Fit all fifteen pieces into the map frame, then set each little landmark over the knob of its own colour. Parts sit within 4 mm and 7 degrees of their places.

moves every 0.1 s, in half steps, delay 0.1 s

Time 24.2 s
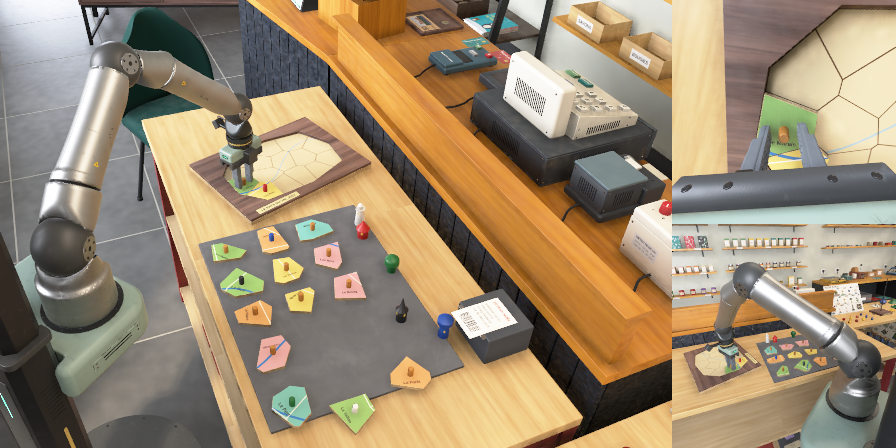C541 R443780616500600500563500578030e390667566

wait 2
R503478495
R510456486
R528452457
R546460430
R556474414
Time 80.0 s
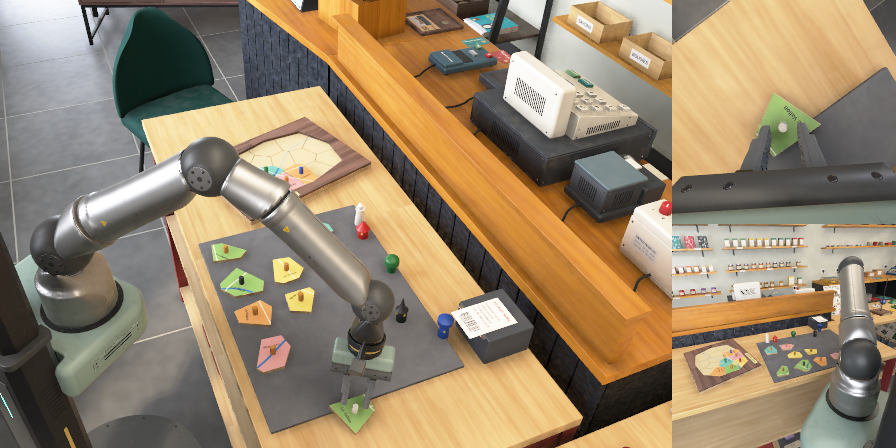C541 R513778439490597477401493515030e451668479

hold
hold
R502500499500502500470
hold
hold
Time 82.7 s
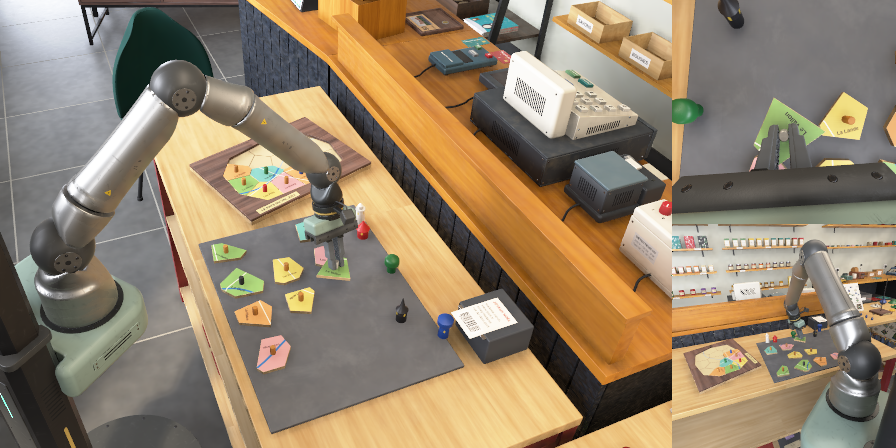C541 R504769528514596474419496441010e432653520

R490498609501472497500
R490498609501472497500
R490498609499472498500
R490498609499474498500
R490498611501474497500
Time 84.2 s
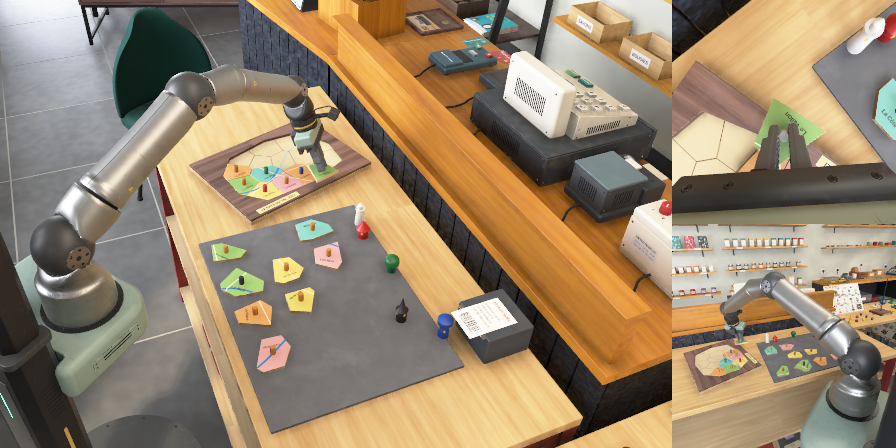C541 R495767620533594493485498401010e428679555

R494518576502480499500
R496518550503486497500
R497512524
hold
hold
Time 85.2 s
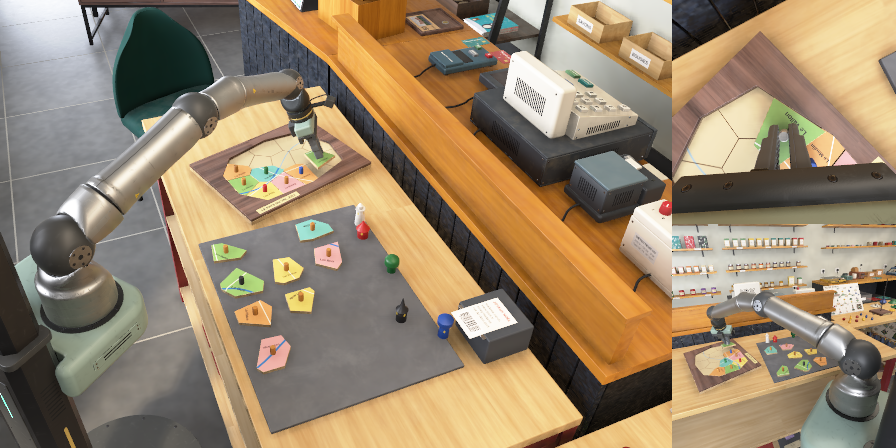C541 R494771638535594500500500400010e427695563

R500526500
R500520500
R500516500
R500512500
R499510498
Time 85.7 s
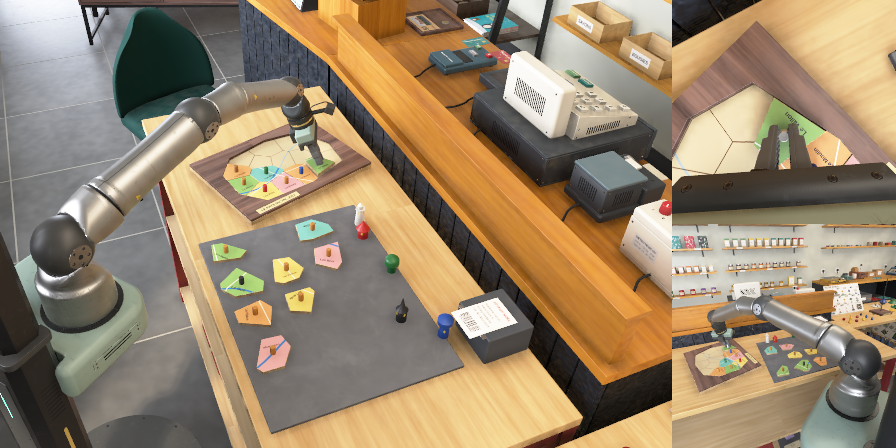C541 R494777638534594499500499400010e428698564

R501510496
R501506496
R499502498
hold
hold
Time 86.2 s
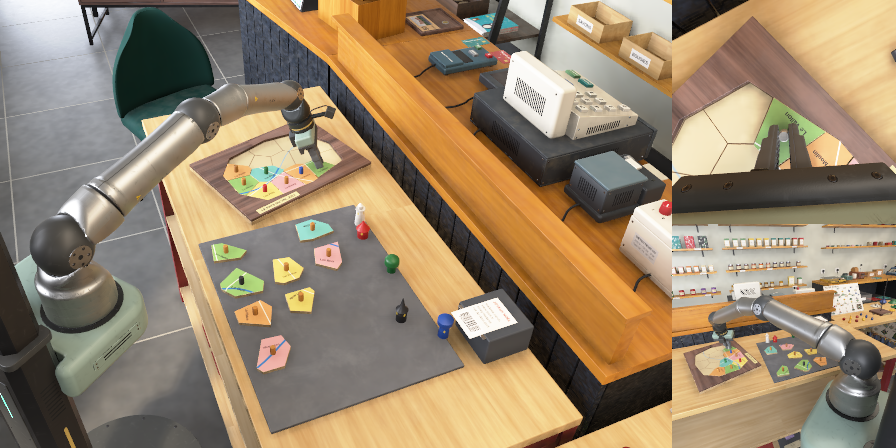C541 R494779637534594499500499400010e428698564

R500500500
hold
R500500500500500500520
hold
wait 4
R499480496
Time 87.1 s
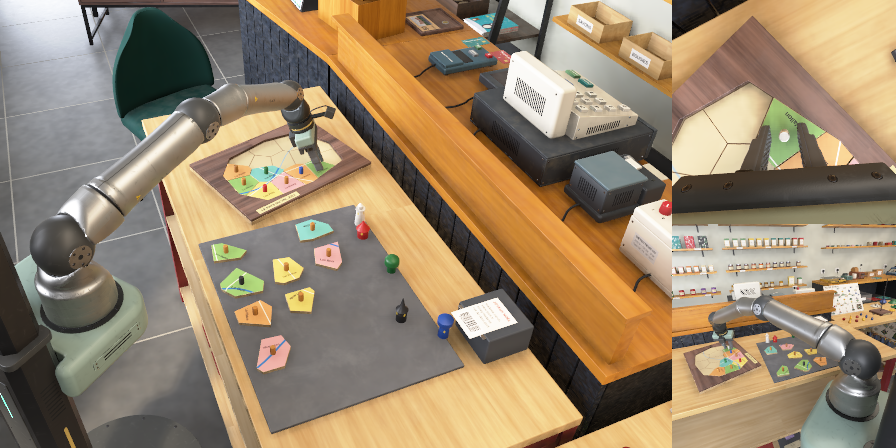C541 R494779637534594499500499400030e428698564

R497458486500504500500
R489452455501516497500
R483460423501526496500
R479470404499532496500
R476484396499536498500
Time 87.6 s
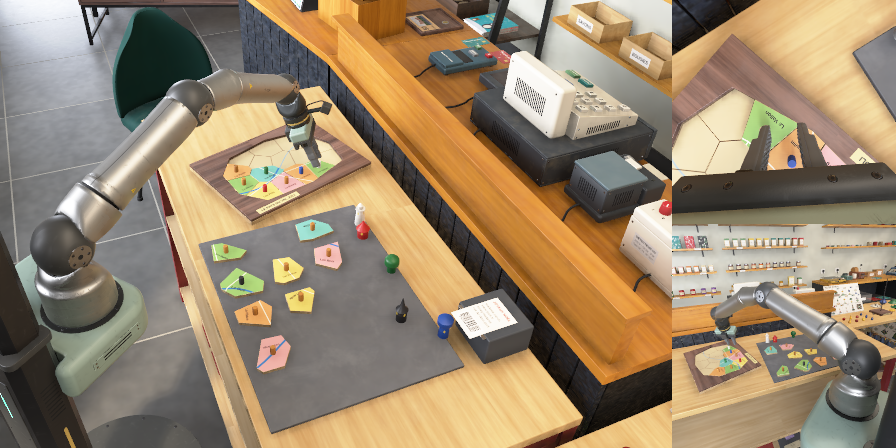C541 R491770628536593496489500401030e426683559

R474494395499536496500
R475498394497536497500
R474502395497536497500
R475502394497536497500
R474500395497536497500
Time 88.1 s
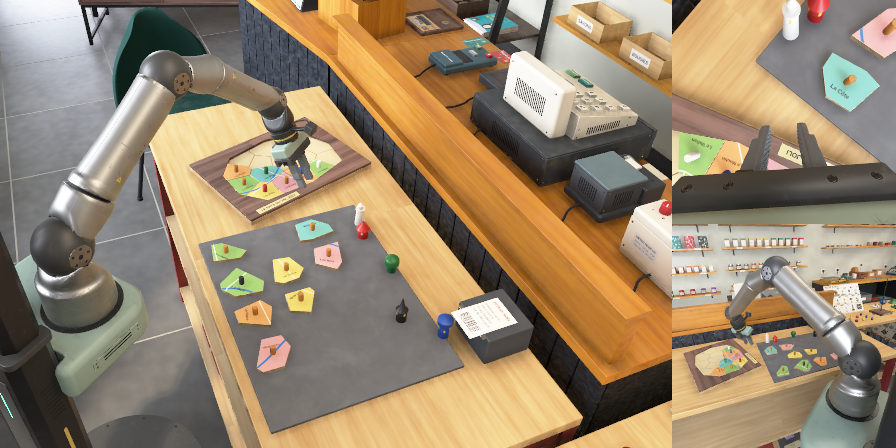C541 R485768599536592483457500410030e418663550

R474500395497538497500e473464482
R474500395497536497500
R474500397495536497500
R474500395495536497500
R472500398495536497500
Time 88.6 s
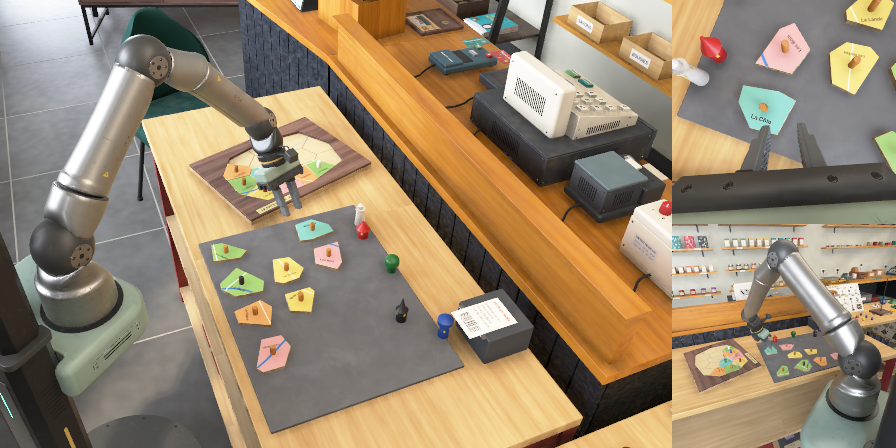C541 R477768570531590469429500430030e411653543

R472498396496536499500
R472500396496536499500
R472500396495536497500
R472500398495536497500
R472500398496536499500
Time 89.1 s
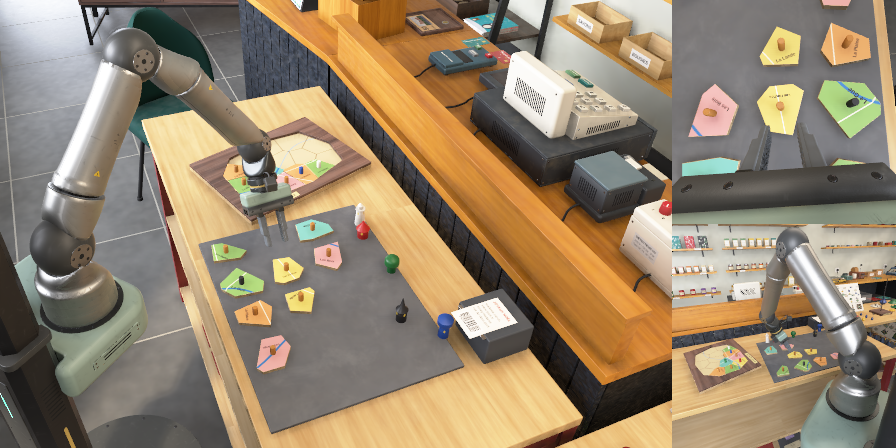C541 R469768541520588457409500458030e409646536

R472500398496536499500
R472504402496534499500
R473508408494532500500
R482514432496524501500
R489518460498514501500
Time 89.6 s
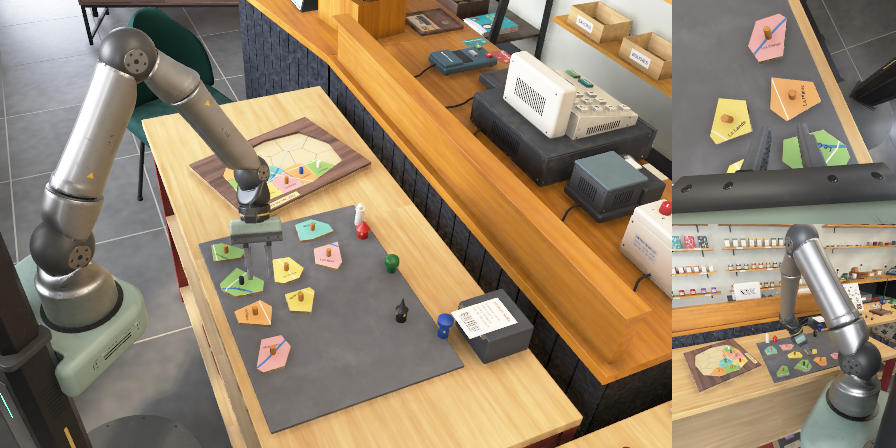C541 R462769513505586450400500490030e410643530

R494514483
hold
R500500500
hold
R499500498
R500508487
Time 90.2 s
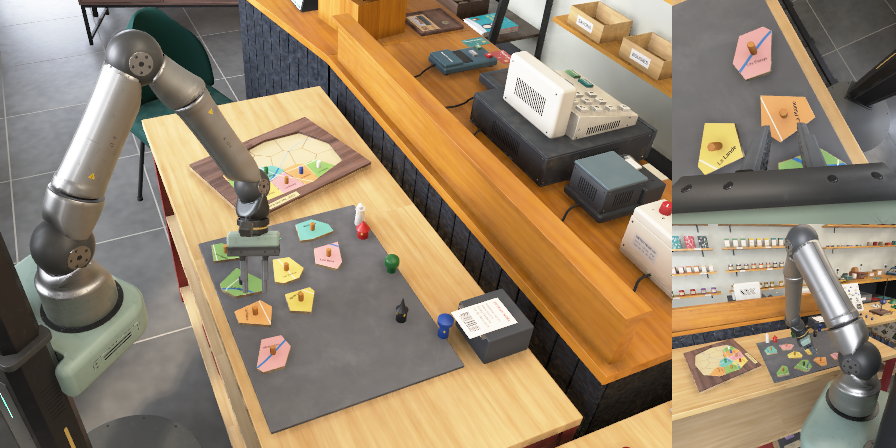C541 R460772507502586449400500497030e412644530

R501518477
R500528468
R500532468
R501528477
R500520487
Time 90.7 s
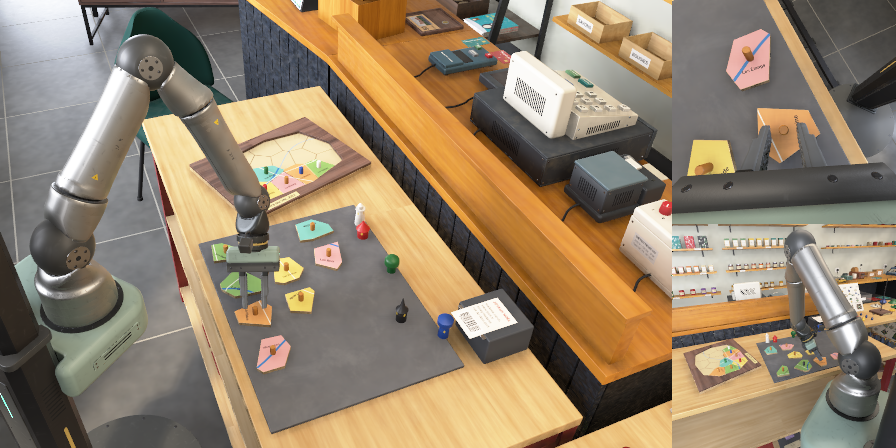C541 R460778500502586449400500497030e416647531

R501510496
hold
hold
R500500500500500500470
hold
hold
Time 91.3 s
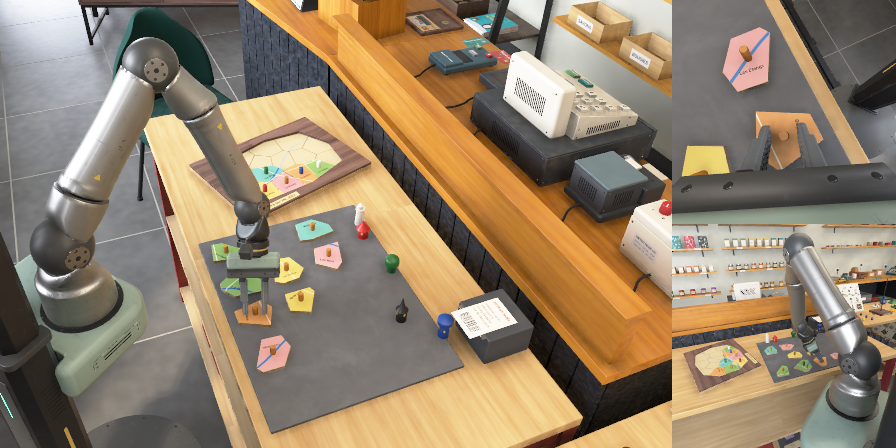C541 R460780499502586449400500496018e418649532

hold
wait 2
R501476504
R504452513500496500500
R513448544500482500500
R523458575500470500500
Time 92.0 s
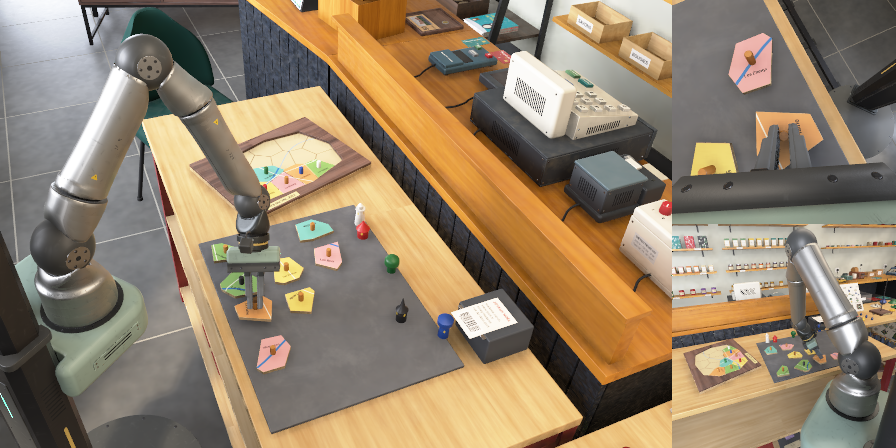C541 R461775501503586449400500495010e415646529

R527474588498464501500
R528490592500462500500
R529498594500462500500
R527498594500462500500
R527498594502462499500
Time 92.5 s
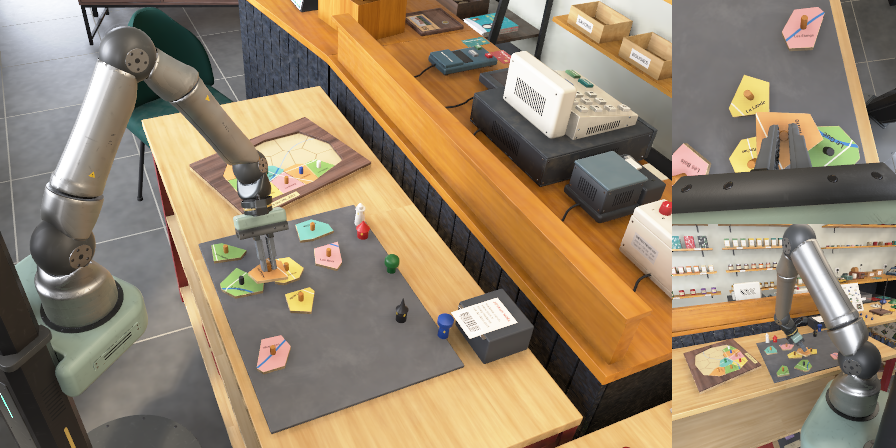C541 R468769524519586452407499463010e408644533

R527500594502462499500
R527500594500462500500e493518530
R528498596499462498500
R527498594501462497500
R527500594502462499500
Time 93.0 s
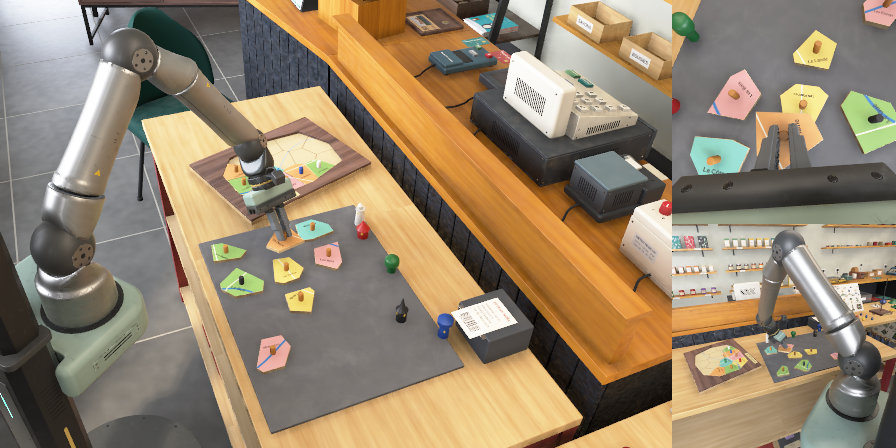C541 R475768551535586462427499432010e407649540

R527500594500462500500
R526498597500462500500
R526498597502462499500
R525498595502462499500
R525498595500462500500
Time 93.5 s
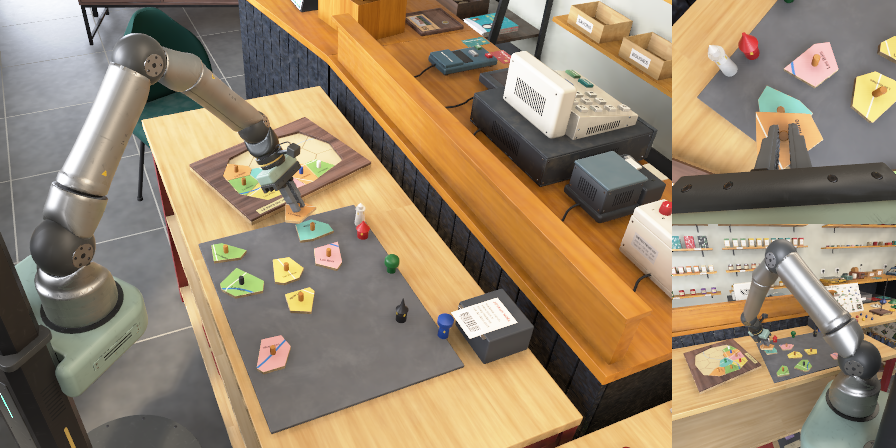C541 R483768577546586477456500410010e409654546

R526498597500462500500
R526500597502462499500
R523500596502462499500
R523498596502462499500
R524498597502462499500
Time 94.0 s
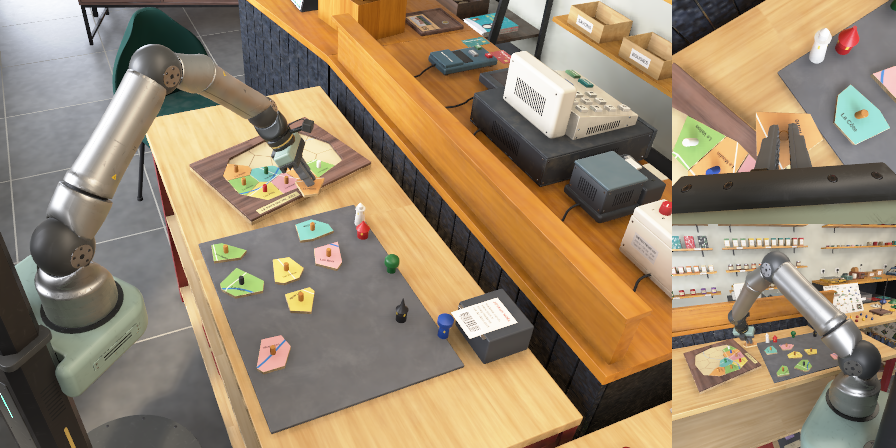C541 R489768604551586495491499400010e415662551

R524498597500462500500
R522500598500462500500
R521500596502462499500
R523500596503462501500
R521502596503462501500
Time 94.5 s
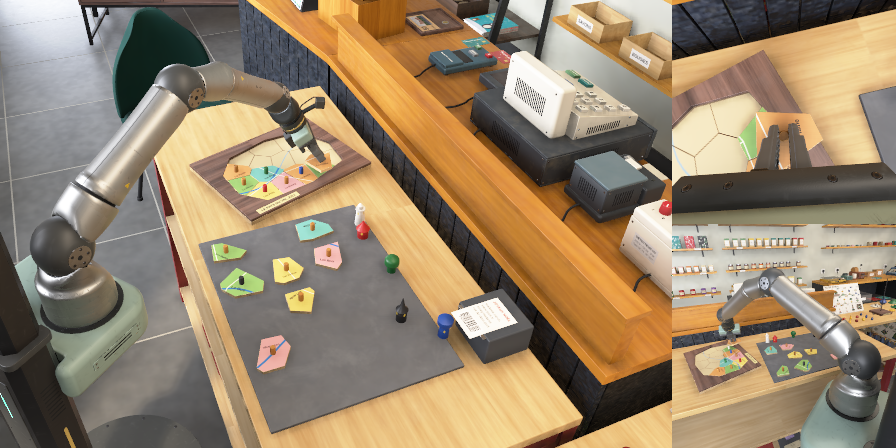C541 R496767631550586513527499404010e425675555

R521508588502466499500
R515518565502474499500
R509524539502484499500
R504516518500492500500
hold
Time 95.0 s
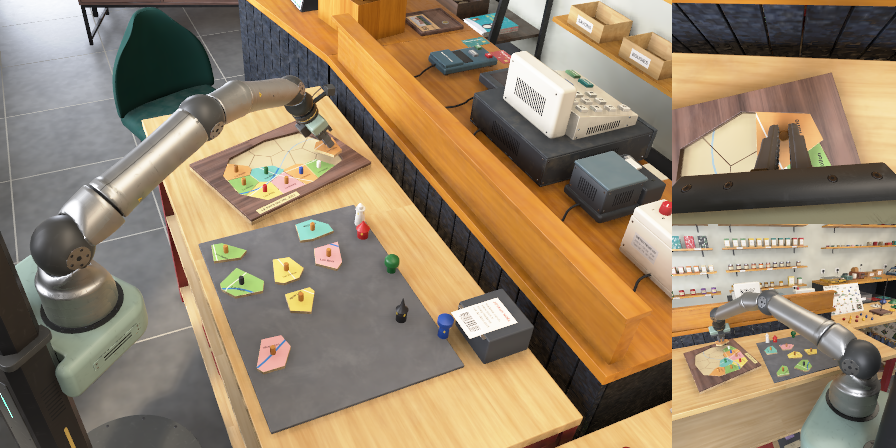C541 R500770651544586527552500415010e432695560

hold
R500500500
R500502500
R500512500
R500522500
R501524502
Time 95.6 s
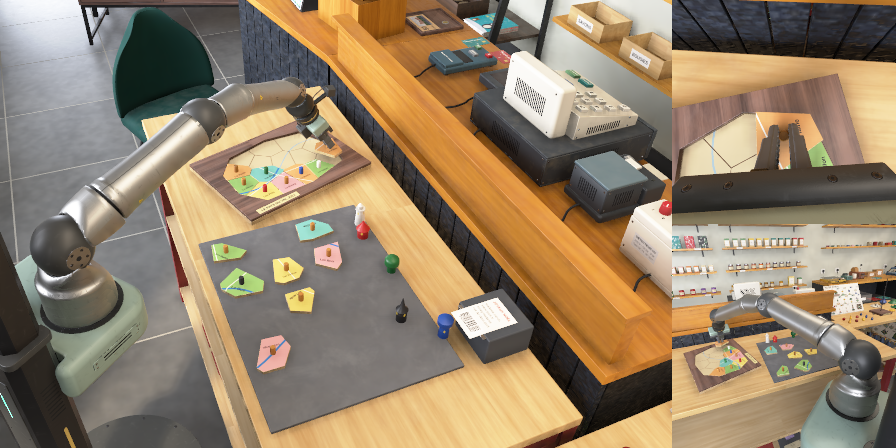C541 R500772652543586527553500415010e432697561

R500520500
R500516500
R500512500
R502510499
R503510497
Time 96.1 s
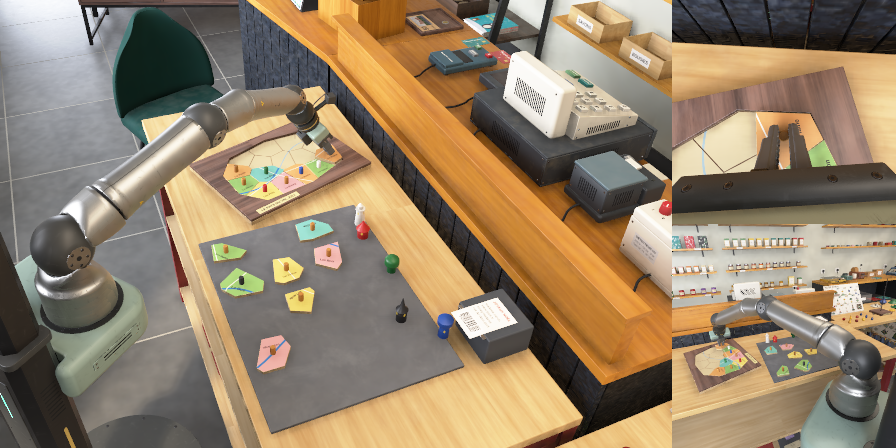C541 R501777652543586527553500415010e432700561

R503508497
R502504499
R500502500
hold
hold
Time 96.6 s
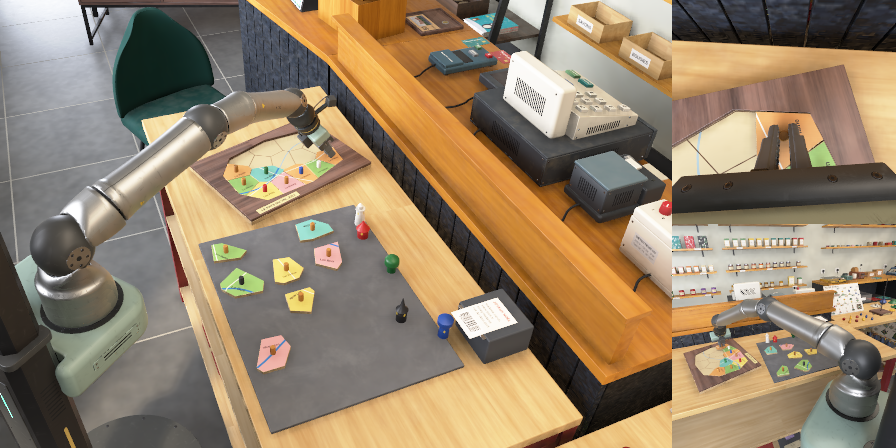C541 R501779652543586527553500415010e432701561

R500500500500500500520
hold
hold
hold
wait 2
R499478496
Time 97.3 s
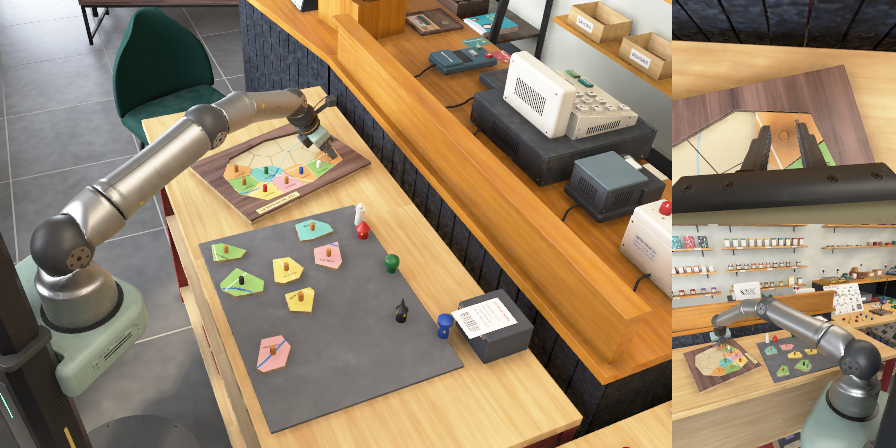C541 R501779652543586527553500415030e432701561

R499456485500502500500
R496450451501512497500
R494460418501520497500
R493470397501524496500
R492486389501526496500
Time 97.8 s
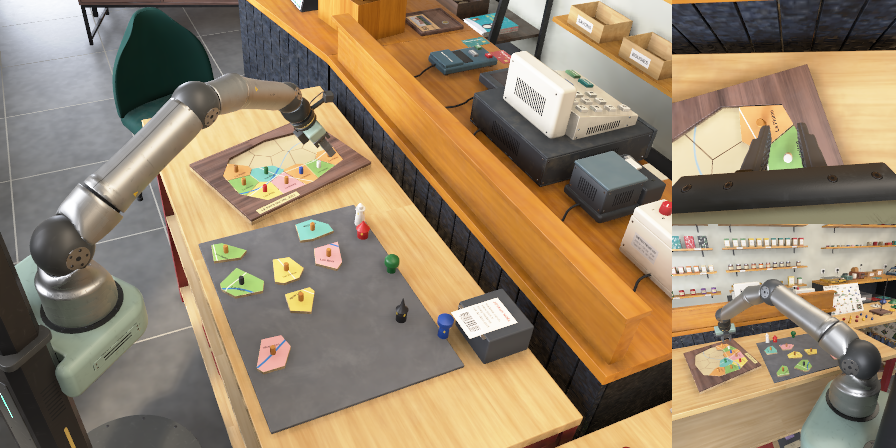C541 R500769639548585523544500410030e430684556

R491496389501526497500
R491498389501526497500
R491502389501526496500
R491502389499526496500
R491500389499526496500
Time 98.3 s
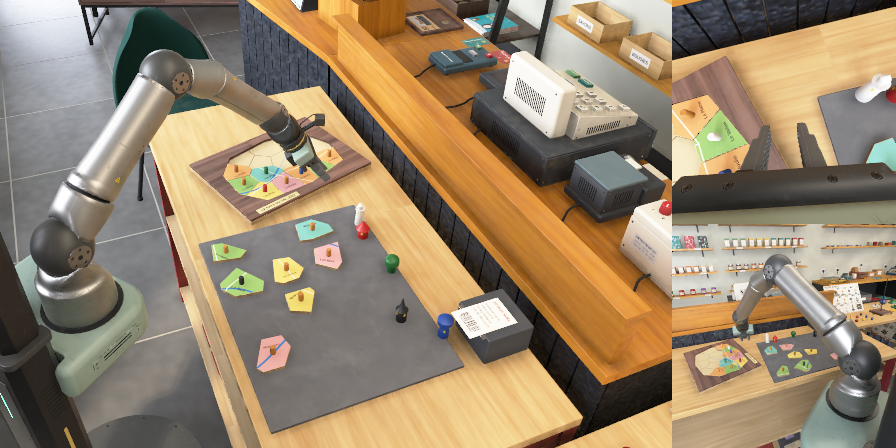C541 R497768608555582512521501402030e420663549

R491500389499526496500
R489500390499526496500
R491500389499526496500
R491500389499524496500
R491502391498524494500e460490513
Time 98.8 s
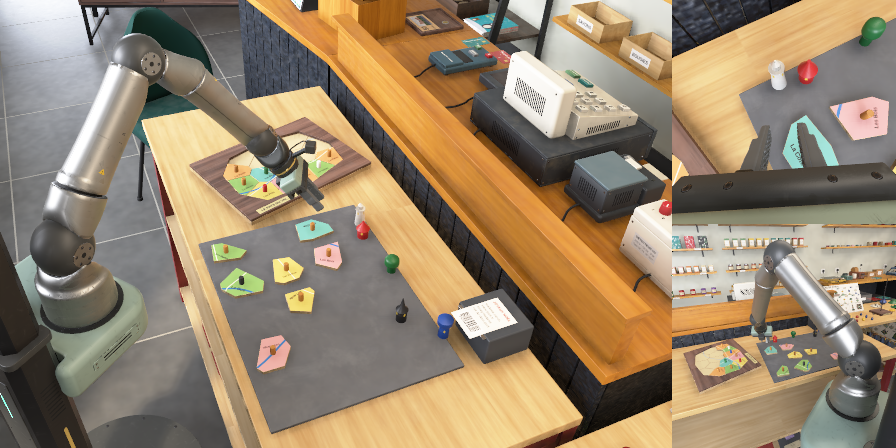C541 R495767577560580498496500400030e409654546

R489506392498526494500e463498521
R490510400499524496500e471506520
R494516424499518498500
R496518455497512499500
R497512480
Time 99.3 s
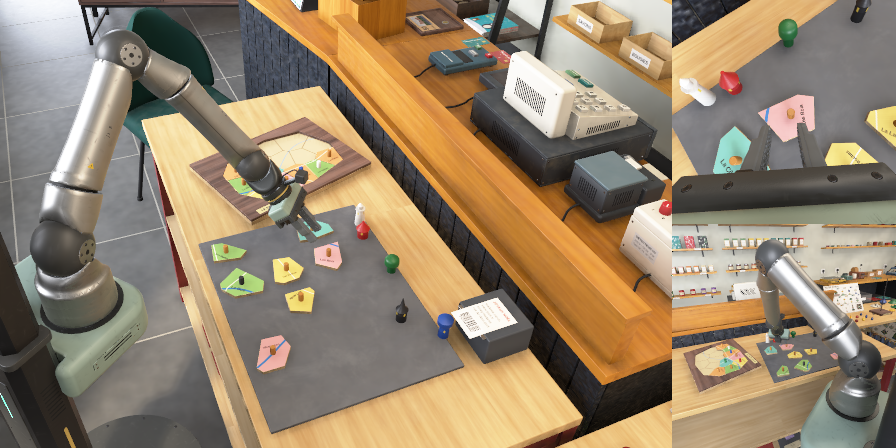C541 R492770551561578486476501403030e400654551

hold
hold
hold
R516510497
R529520492500498500500
R537528492
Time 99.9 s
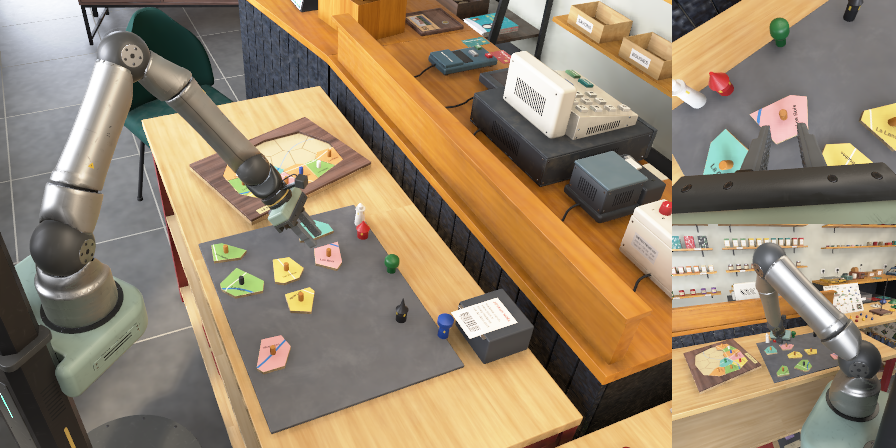C541 R493772550561578484475500403030e400657553

R535532491
R525528494
R514518497
R506508498
hold
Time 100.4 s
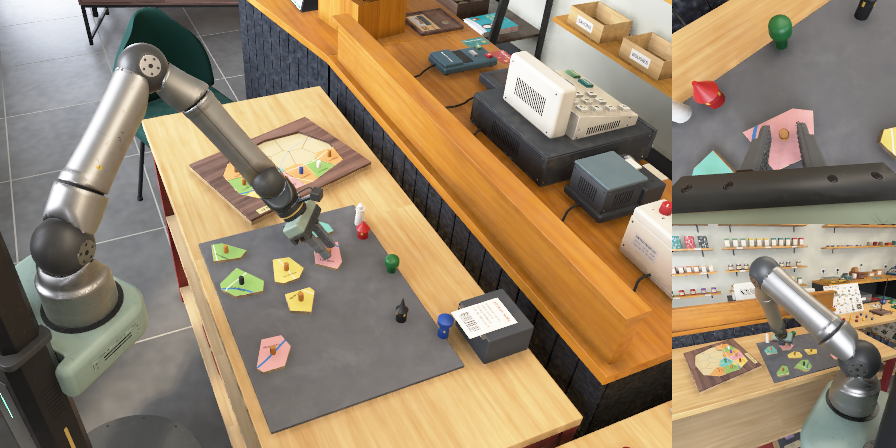C541 R501779548561578484476500403030e406665558

hold
R500500500500500500470
hold
hold
hold
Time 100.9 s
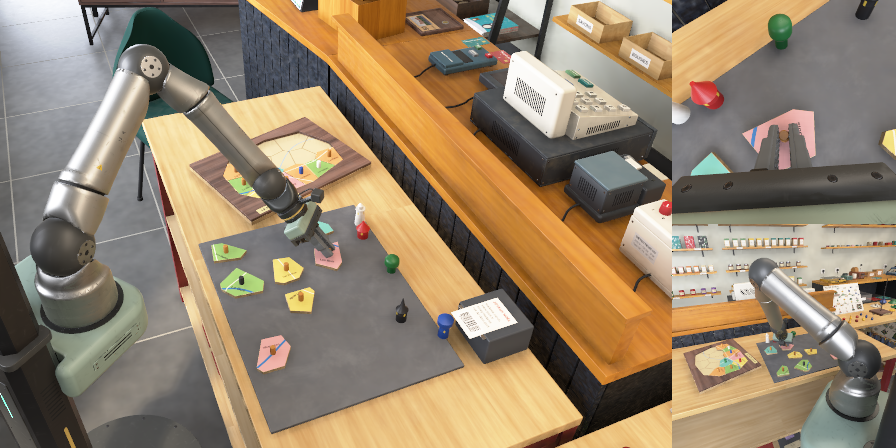C541 R502779547561578485476500403010e406665559

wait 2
R499478503
R497456511500498500500
R497448541500490500500
R497452573500484500500
R493468593500480500500
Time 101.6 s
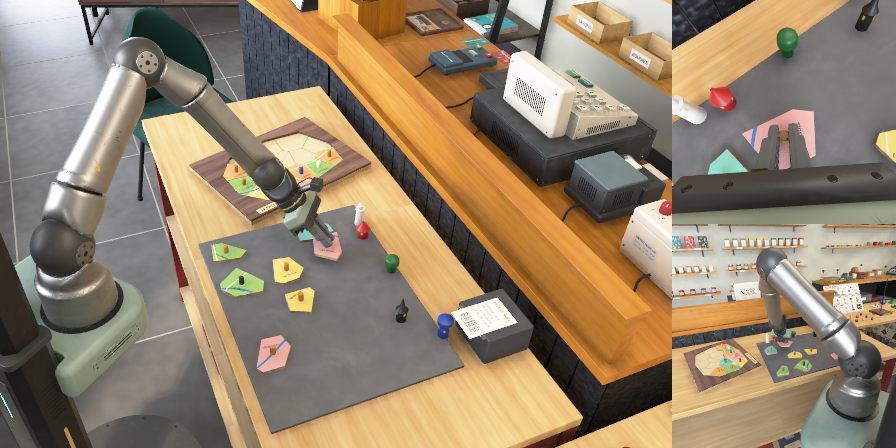C541 R501772552561578487479500402010e407657551

R492486604502478499500
R492498608500478500500
R492500608500478500500
R493498606500478500500
R491498606500476500500
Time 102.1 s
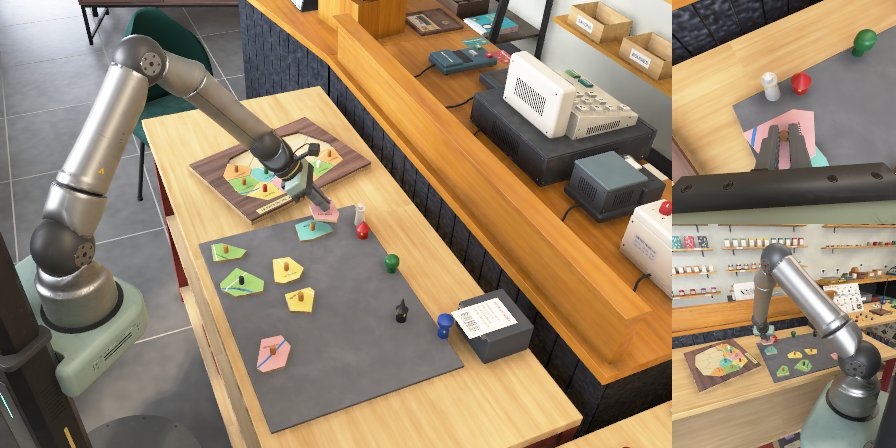C541 R499767580563578499499500400010e408656549

R491498606502476499500
R491500606502478499500
R492498608500478500500
R489498607500476500500
R489498607503476501500
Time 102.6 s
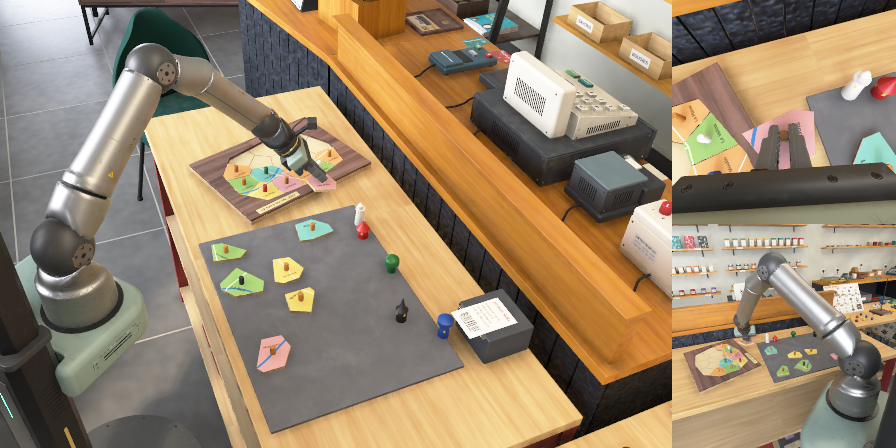C541 R496767610562578512520499402010e413663553

R491498606503478501500
R491500606500478500500
R489500607500476500500
R489498607502476499500
R490498604502478499500
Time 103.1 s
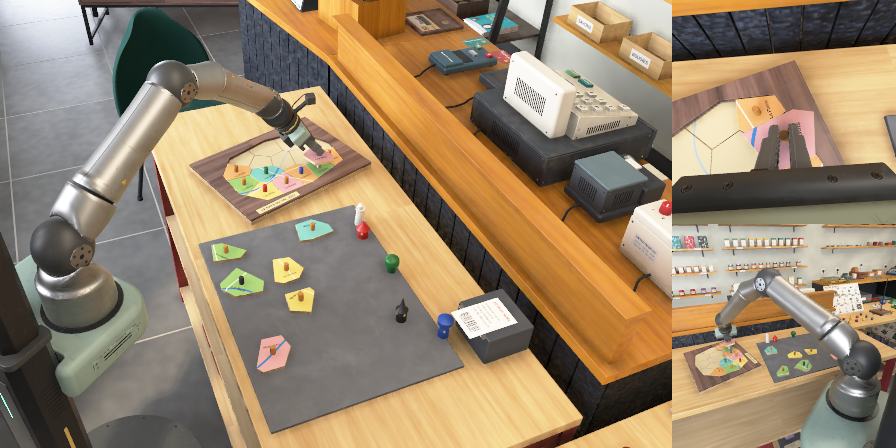C541 R493767640557578525541499409010e420675558

R489504605502478499500
R490510598502480499500
R494518570500484500500
R496522539500490500500
R497514518
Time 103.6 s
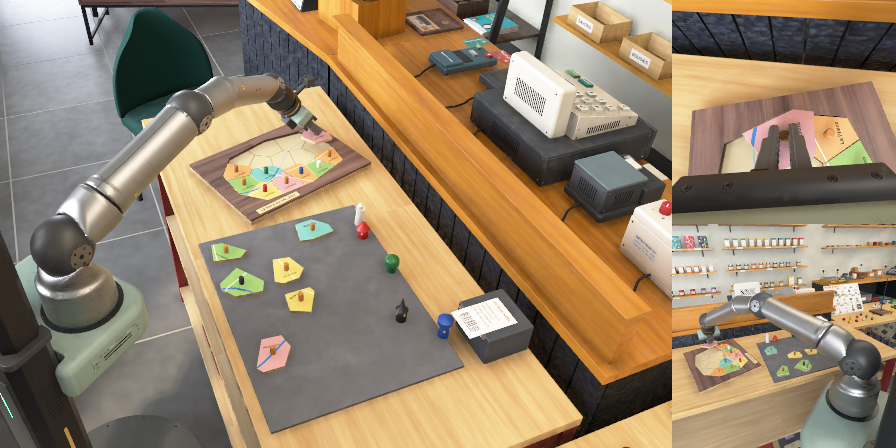C541 R491769665551579535558500418010e424697566

hold
hold
hold
R502512499
R502522499
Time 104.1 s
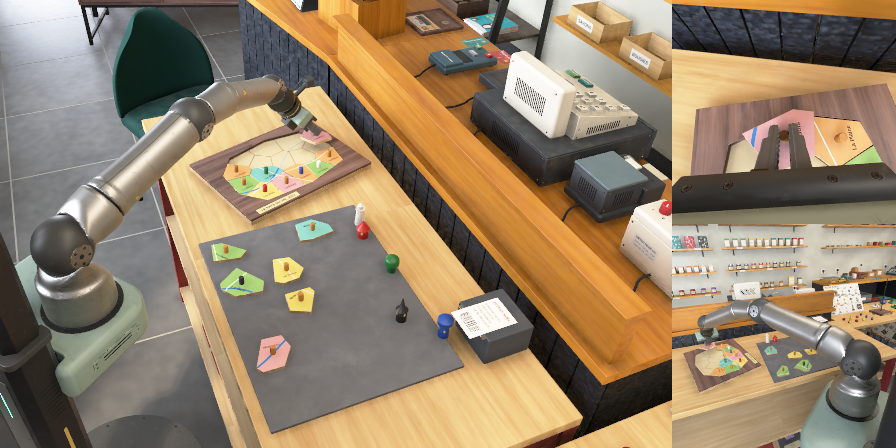C541 R491771668550578537559500419010e424700567

R501524502
R500518500
R500516500
R500514500
R502512499
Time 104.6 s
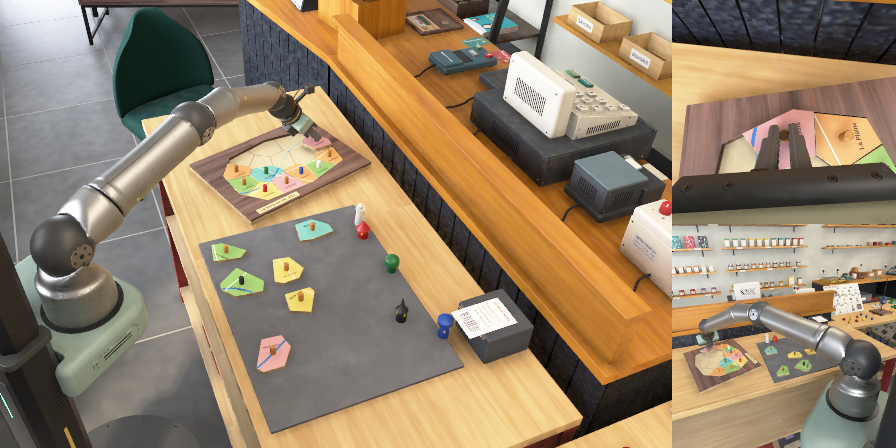C541 R491776668550578537559500419010e424703568

R504508501
R504506501
R502504499
hold
hold
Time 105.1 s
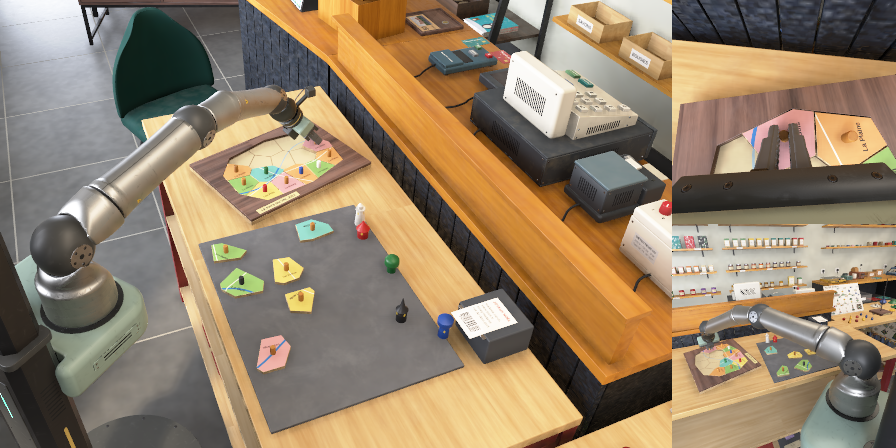C541 R492778668550578537559500419010e425705568

R500502500500500500520
hold
hold
hold
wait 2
R498478494500502500500
